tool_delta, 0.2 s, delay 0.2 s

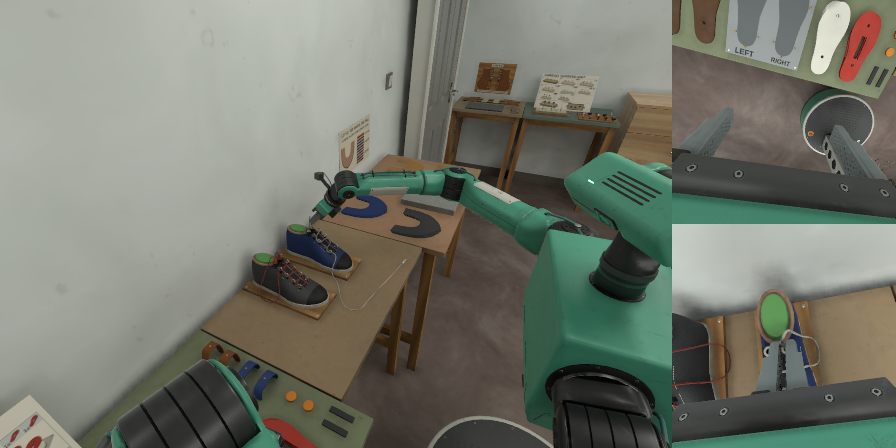R -91 649 1038, -55 79 27, 46 2 89, 5. L -102 449 118, 0 100 0, 40 0 91, 110. Base. Camera 817, -1 54 84, 100 2 0

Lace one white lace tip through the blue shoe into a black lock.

R493501509501500499495 L500500500500500500500 B500500500
